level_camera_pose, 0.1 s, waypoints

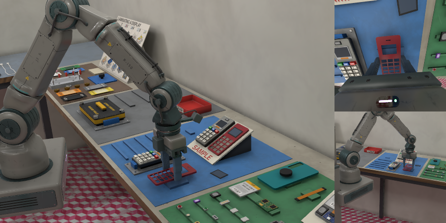R -29 602 1085, 0 100 0, 46 0 -89, 60. Base. Camera 631, -3 36 93, 100 7 0
R493650521500600500546500411060 B500500500

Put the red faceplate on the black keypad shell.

R489645529501600500546500411056 B501500500
